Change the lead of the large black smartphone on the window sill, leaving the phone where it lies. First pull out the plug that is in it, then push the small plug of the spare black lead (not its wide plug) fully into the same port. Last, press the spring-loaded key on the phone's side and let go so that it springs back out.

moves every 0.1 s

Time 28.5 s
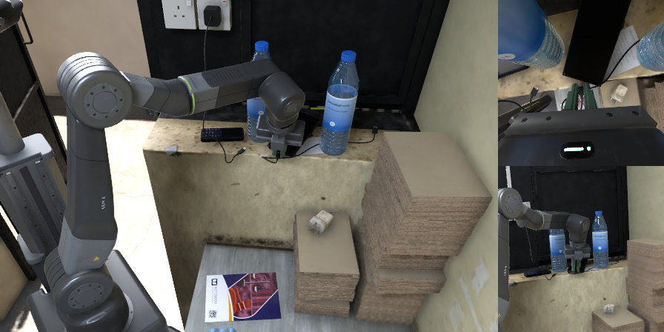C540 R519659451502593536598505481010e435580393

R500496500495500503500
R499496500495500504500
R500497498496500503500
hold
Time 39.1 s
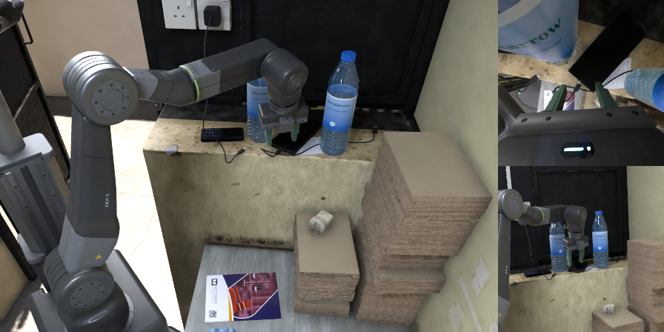C540 R520651454503596528597491522061e436580396

R501500501499483497500
R501501501499482497505
R502501501499482497500
R502501501499483498505
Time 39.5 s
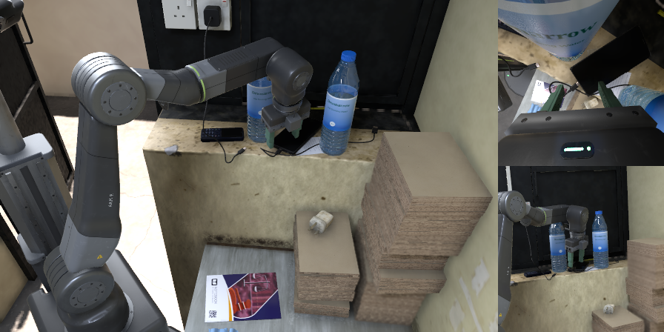C540 R521651455499596527587488547071e439581398

R502500501499483498500
R502501501499483497505
R502501501499483497500
R502500501500482497505
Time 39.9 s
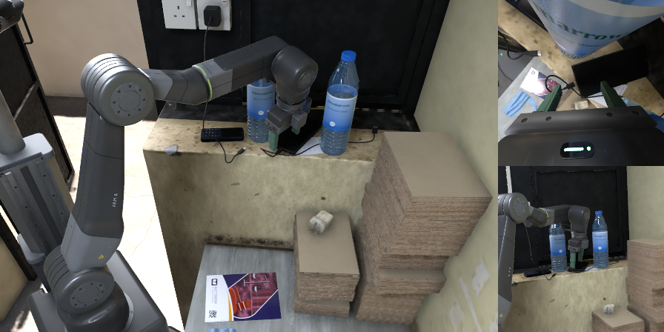C540 R523652456496597525571485569081e442583400

R502501501500482498500
R502502501499483498504
R502503501499484497500
R502504500499485497500
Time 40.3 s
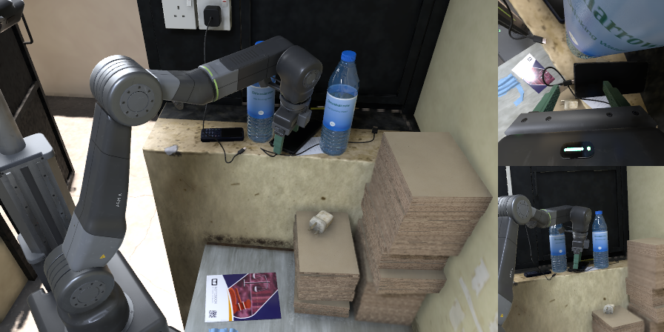C540 R524653457494597522550484585084e444585402

R501505500500491498500
R500506500500497500500
hold
hold
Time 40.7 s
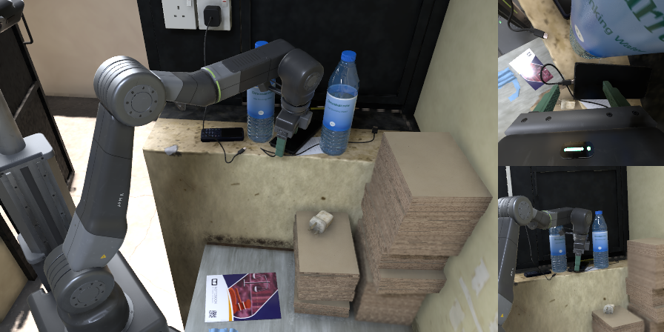C540 R524655457493597521546484588084e446585403

hold
R499501499
R500503499
R500505499499500500500
R500507499
